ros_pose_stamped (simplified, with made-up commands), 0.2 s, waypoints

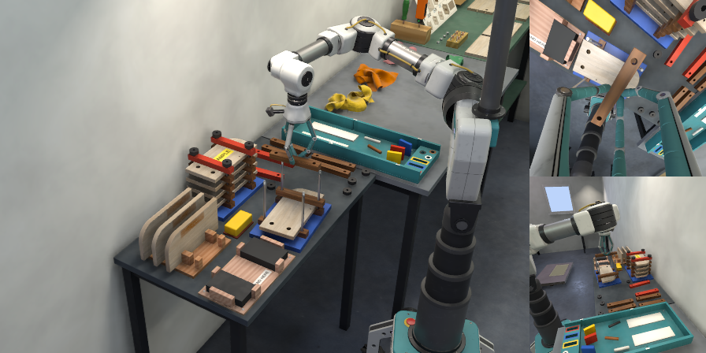R 525 -68 233, 0 0 -100, -28 -96 0, 17, tips 0 -22 198, 6 10 196, -6 10 196. Base. Camera 250 1748 1437, 17 -80 -57, -98 -20 0
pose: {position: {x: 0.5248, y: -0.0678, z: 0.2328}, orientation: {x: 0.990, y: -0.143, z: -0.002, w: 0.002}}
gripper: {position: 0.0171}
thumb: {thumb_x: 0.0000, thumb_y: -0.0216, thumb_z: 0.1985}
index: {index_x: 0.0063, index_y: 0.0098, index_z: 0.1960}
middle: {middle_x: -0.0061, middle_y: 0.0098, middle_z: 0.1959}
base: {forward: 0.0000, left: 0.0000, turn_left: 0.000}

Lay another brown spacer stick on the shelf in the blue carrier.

pose: {position: {x: 0.5349, y: -0.0125, z: 0.2326}, orientation: {x: 0.991, y: -0.134, z: -0.002, w: 0.002}}
gripper: {position: 0.0024}
thumb: {thumb_x: 0.0000, thumb_y: -0.0018, thumb_z: 0.1925}
index: {index_x: -0.0042, index_y: -0.0024, index_z: 0.1902}
middle: {middle_x: 0.0045, middle_y: -0.0025, middle_z: 0.1900}
